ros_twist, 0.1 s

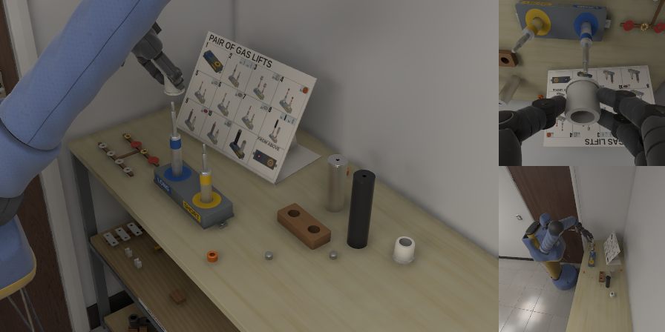R 617 -24 325, 50 -2 -87, 4 100 0, 35, tips 0 -30 176, 15 27 178, -15 28 178. Base. Camera -178 -1324 1114, 51 64 -57, 78 -62 0

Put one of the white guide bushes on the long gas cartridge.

twist: {linear: {x: -0.002, y: 0.002, z: -0.047}, angular: {x: 0.00, y: 0.00, z: 0.00}}
gripper: {position: 0.020}
thumb: {thumb_x: 0.000, thumb_y: 0.000, thumb_z: 0.000}
index: {index_x: 0.000, index_y: 0.000, index_z: 0.000}
middle: {middle_x: 0.000, middle_y: 0.000, middle_z: 0.000}
cmd_vel: {linear: {x: 0.000, y: 0.000}, angular: {z: 0.00}}
